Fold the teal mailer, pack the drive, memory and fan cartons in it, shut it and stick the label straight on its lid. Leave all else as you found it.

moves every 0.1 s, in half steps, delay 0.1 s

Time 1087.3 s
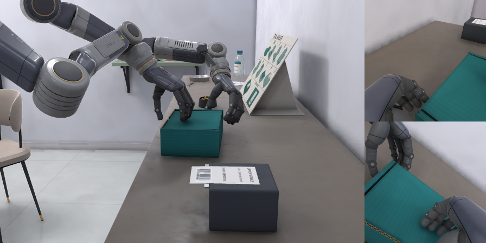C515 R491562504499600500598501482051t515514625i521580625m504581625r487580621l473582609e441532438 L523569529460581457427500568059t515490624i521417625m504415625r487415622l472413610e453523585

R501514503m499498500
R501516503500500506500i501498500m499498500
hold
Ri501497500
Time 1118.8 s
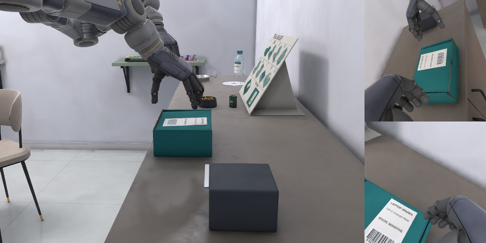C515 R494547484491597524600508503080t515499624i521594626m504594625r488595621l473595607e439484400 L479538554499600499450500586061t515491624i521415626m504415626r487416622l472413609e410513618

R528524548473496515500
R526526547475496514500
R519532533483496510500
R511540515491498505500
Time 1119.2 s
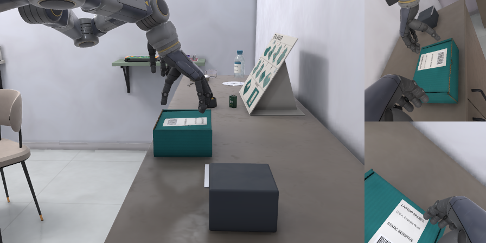C515 R498552493480598505598520504080t515499624i521594626m504594625r488595621l473595607e449483420 L479538554499600499450500586061t515491624i521415626m504415626r487416622l472413609e410513619

R505536504
R504528501e496496488
R504524501
R503522503
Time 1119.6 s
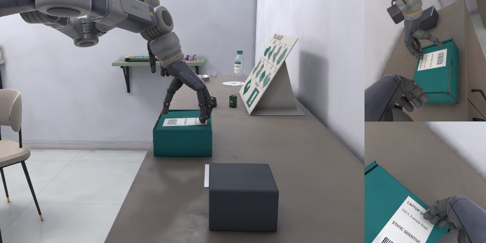C515 R499559493479598503598521503080t515499624i521594626m504594625r488595621l473595607e451486424 L479538553499600499450500586061t515491624i521415626m504415626r487416622l472413609e410513619

R503518503
hold
hold
R501494503m500502501
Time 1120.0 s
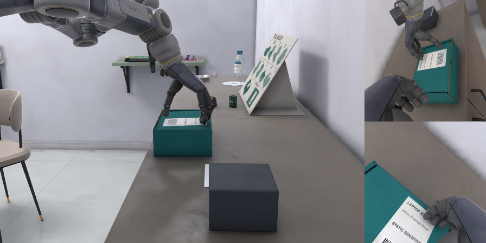C515 R499559494481598503598519503079t515499624i521593626m504593625r488595621l473595607e451486425 L479538554499600499450500586061t515491624i521415626m504415626r487416622l472413609e410513618

R500468500
R497442492
R487430478e478448453
R473436459m500499500e468444435
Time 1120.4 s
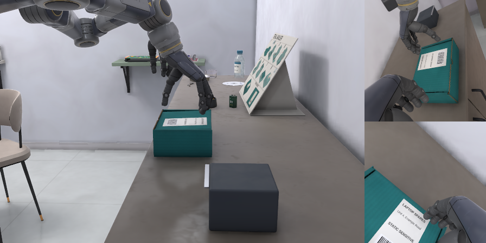C515 R498550492479598503598521503081t515499624i521594626m504595626r488595621l473595607e450483423 L479539554499600499450500586061t515491624i521415626m504415626r487416622l472413609e410513618

R466450444e457452423
R463458436e449458417
R463460440
R470468451
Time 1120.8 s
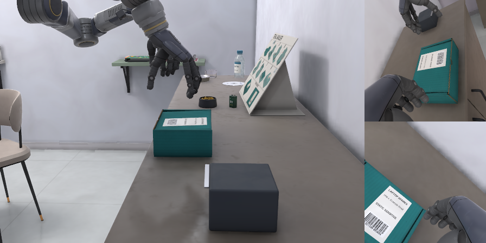C515 R490538479480598503598520503080t515499624i521594626m504594626r488595621l473595607e443474410 L479538553499600499450500586061t515491624i521415626m504415626r487416622l472413609e410513619

R478476463
R490488481
hold
hold
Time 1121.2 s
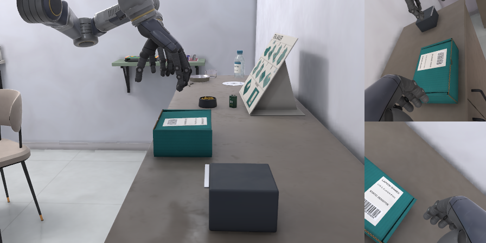C515 R485533472479598503598521503080t515499624i521594626m504594626r488595621l473595607e437470401 L479538554499600499450500586061t515491624i521415626m504415626r487416622l472413609e410513618

hold
R504502501
hold
hold
R504500500
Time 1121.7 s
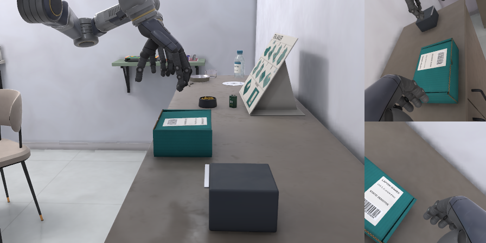C515 R485533472479598503598521503080t515499624i521594626m504594626r488595621l473595607e437470401 L479538554499600499450500586061t515491624i521415626m504415626r487416622l472413609e410513618

hold
hold
hold
hold
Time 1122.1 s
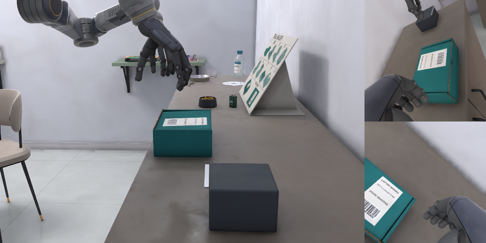C515 R485533472479598503598521503080t515499624i521594626m504594626r488595621l473595607e437470401 L479538554499600499450500586061t515491624i521415626m504415626r487416622l472413609e410513618

hold
hold
hold
hold
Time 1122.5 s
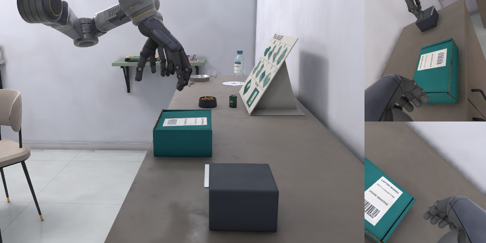C515 R485533472479598503598521503080t515499624i521594626m504594626r488595621l473595607e437470401 L479538554499600499450500586061t515491624i521415626m504415626r487416622l472413609e410513618

hold
hold
hold
hold
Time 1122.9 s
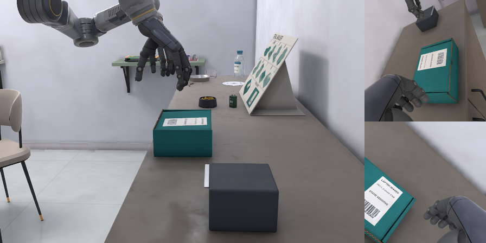C515 R485533472479598503598521503080t515499624i521594626m504594626r488595621l473595607e437470401 L479538554499600499450500586061t515491624i521415626m504415626r487416622l472413609e410513618

done
